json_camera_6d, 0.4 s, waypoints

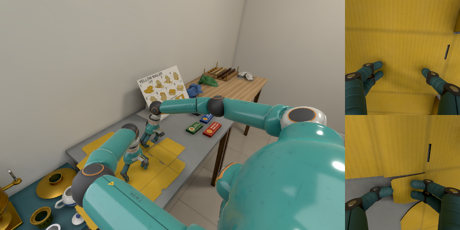R -130 166 984, -22 86 46, -62 25 -74, 32, tips 0 -26 130, 12 22 130, -12 22 130. L -169 263 807, -1 83 55, -64 42 -65, 83, tips 0 50 145, 12 -50 147, -12 -49 147. Base. Camera 679, 2 -84 -54
{"right": {"position": [-0.130, 0.166, 0.984], "rotation": [0.754, 0.449, -0.479, -0.620, 0.247, -0.745], "gripper": 0.032, "thumb": [0.000, -0.026, 0.130], "index": [0.012, 0.022, 0.130], "middle": [-0.012, 0.022, 0.130]}, "left": {"position": [-0.169, 0.263, 0.807], "rotation": [0.770, 0.358, -0.528, -0.638, 0.418, -0.647], "gripper": 0.083, "thumb": [0.000, 0.050, 0.145], "index": [0.012, -0.050, 0.147], "middle": [-0.012, -0.049, 0.147]}, "base": [0.000, 0.000, 0.000]}

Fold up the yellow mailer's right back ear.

{"right": {"position": [-0.139, 0.148, 0.962], "rotation": [0.743, 0.453, -0.493, -0.596, 0.110, -0.796], "gripper": 0.029, "thumb": [0.000, -0.023, 0.129], "index": [0.012, 0.022, 0.131], "middle": [-0.012, 0.023, 0.131]}, "left": {"position": [-0.170, 0.277, 0.813], "rotation": [0.773, 0.352, -0.528, -0.634, 0.401, -0.661], "gripper": 0.068, "thumb": [0.000, 0.039, 0.145], "index": [0.012, -0.040, 0.147], "middle": [-0.012, -0.043, 0.147]}, "base": [0.000, 0.000, 0.001]}
